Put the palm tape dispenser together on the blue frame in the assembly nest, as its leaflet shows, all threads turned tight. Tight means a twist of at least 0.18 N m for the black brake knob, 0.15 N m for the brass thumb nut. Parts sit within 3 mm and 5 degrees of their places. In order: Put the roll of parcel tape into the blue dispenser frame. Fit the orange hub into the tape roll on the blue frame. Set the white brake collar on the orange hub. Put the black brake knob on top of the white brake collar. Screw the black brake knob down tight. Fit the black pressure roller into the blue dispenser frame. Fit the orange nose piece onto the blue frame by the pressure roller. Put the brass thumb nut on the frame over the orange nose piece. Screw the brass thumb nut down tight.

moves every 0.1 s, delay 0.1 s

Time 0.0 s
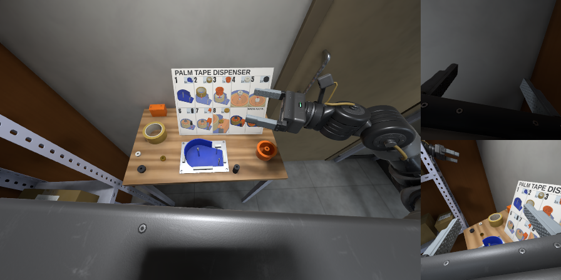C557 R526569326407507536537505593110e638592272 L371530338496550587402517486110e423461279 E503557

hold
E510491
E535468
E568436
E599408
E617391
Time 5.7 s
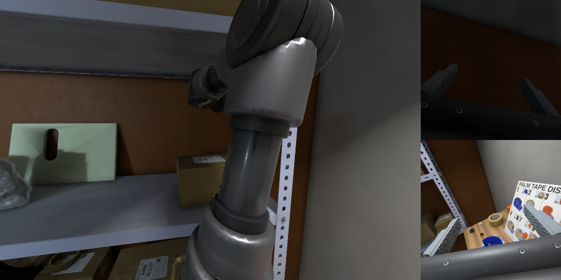C508 R592586209525507597597505475110e551610092 L552480395578495562506600500110e518474297 E586508

hold
L500501500
hold
L498503500500499501500
L493509498500495502500
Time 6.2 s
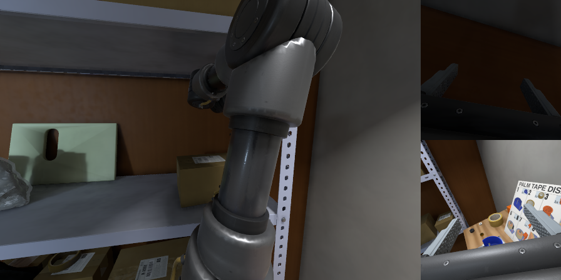C508 R592586209525507597597505475110e551610092 L552480395579496562506600500110e518474297 E586508

L485517496501490503500e520504487
L478523492502485503500e529507483
L474526487503482504500e533510479
L474526483503482504500e533512476
L475523481503483504500e531513477
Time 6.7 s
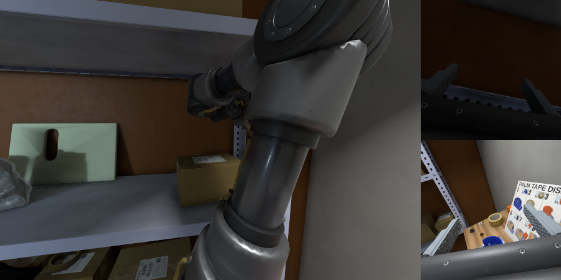C508 R592587209525507597597505475110e551610092 L542491391563497578500600504110e531477288 E586508

L479518483503486503500e526512481
L486512488503490502500e518509487
L493506494e510505494
L498502499500498500500e504502498
hold
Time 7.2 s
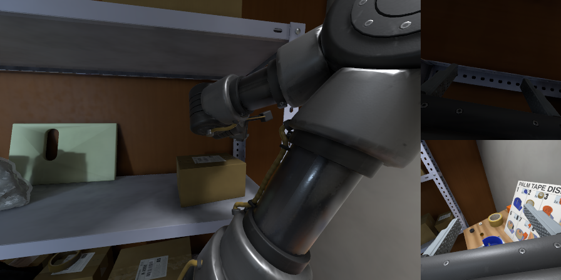C508 R592586209525507597597505475110e551610092 L534497385548495587496600508110e539481283 E586508

hold
hold
L491499501500496500500e498500494
L480498503499492500500
L468496503499487499500
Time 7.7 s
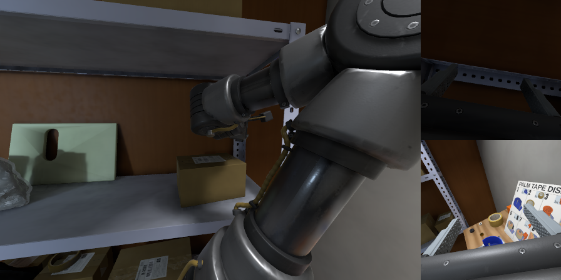C508 R592587209525507597597505475110e551610092 L532497385545496589495600507110e538481281 E586508

L460494501499482499500
L457493498500480498500
L458493494500480498500
L460493490500480498500e528518499
L462492487500480497500e535523506
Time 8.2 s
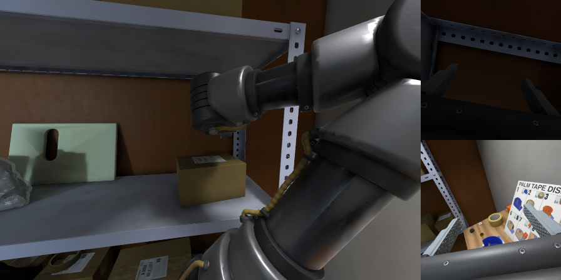C508 R592587209525507597597505475110e551610092 L512494384516496599496600505110e548487278 E586508

L465493483501479497500e538526510
L470493479501479497500e536528506
L475493475502480497500
L478493471502480496500
L482494468503480496500
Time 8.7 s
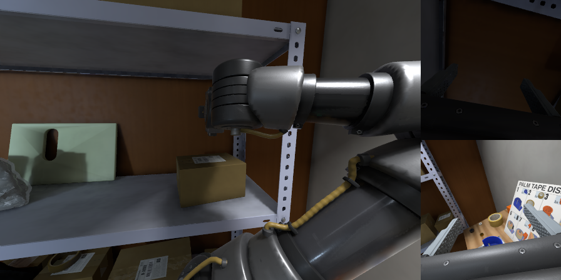C508 R592587209525507597597505475110e551610091 L497491375484494598500600506110e562498279 E586508

L487496466503480497500
L493498465504480497500
L496499463504480497500
L500500462504480498500
L502501460504480499500
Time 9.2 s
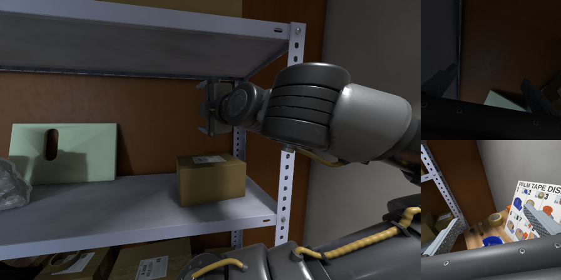C508 R592587209525507597597505475110e551610092 L491489358451491587503599512110e579518279 E586508

L504501460505480499500
L506500460505481500500
L509498459505481501500
L510496458506480501500
L512494457506480502500
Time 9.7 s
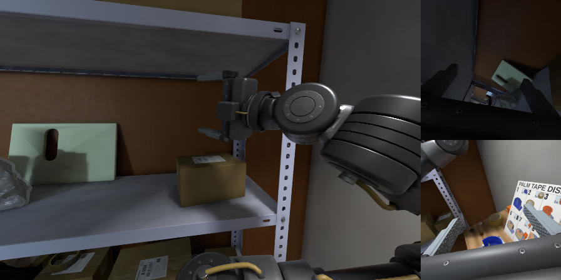C508 R592586209525507597597505475110e551610092 L493489335423484562497598522110e591548284 E586508

L513492457506480503500
L515489456506481503500
L516486455507481503500e502522518
L519483453507481503500e501517516
L521481452507481504500e500511521
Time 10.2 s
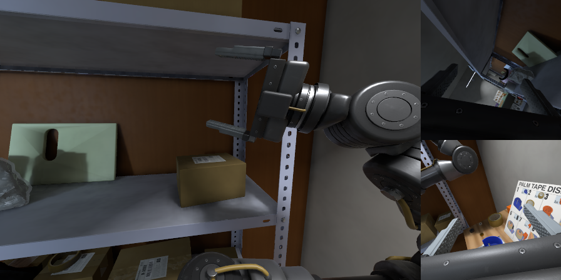C508 R592587209525507597597505475110e551610092 L500484314409475534486594529110e593561290 E586508

L523480451507481504500
L525478450508481504500
L526477451508481504500
L528476450507481504500
L529476450507482503500
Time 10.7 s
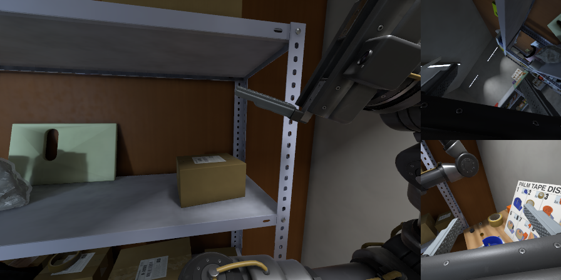C508 R592587209525507597597505475110e551610092 L513473286406466497467588535110e592561304 E586508

L530476451507482503500
L531475451507481504500
L532475453507481504500
L533475454507481504500
L533476454506481504500
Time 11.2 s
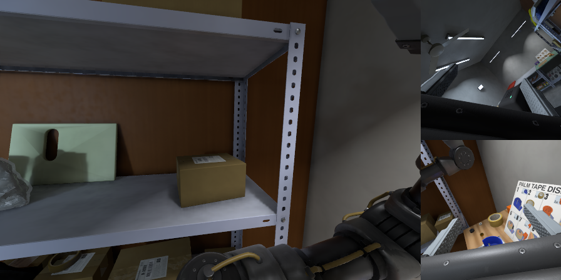C508 R592587209525507597597505475110e551610092 L529461261414464464452581533110e589549312 E586508

L535477454506480504500
L536477454506480504500
L535478457506480504500
L535479458507481504500e484464507
L535482459507481504500
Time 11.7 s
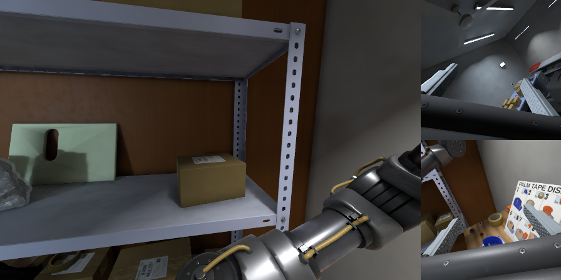C508 R592587209525507597597505475110e551610092 L546450238433465435438575524110e583532316 E586508

L535482459506480504500
L534484460506480504500
L534486461507481504500
L533488461507481504500
L532489462507480504500
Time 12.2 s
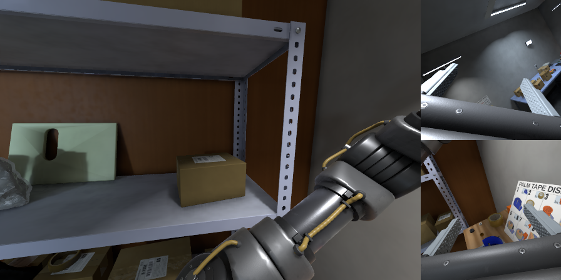C508 R592586209525507597597505475110e551610092 L564442217460471413428568511110e575515313 E586508

L530492463507480504500
L529494463507481504500
L528497464507481504500
L527499463507481504500
L526502463507481504500
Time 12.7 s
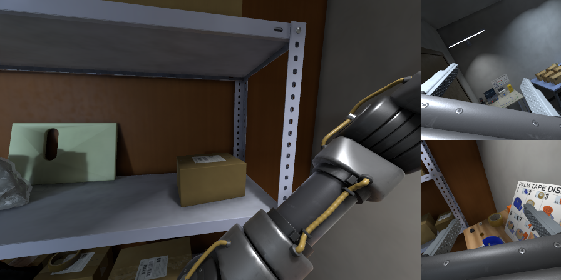C508 R592586209525507597597505475110e551610092 L579439197492482402422563494110e566501303 E586508

L524504463507481504500e477475474
L522507464506481504500
L520509464506480503500
L518513464506480503500
L517514464506481502500
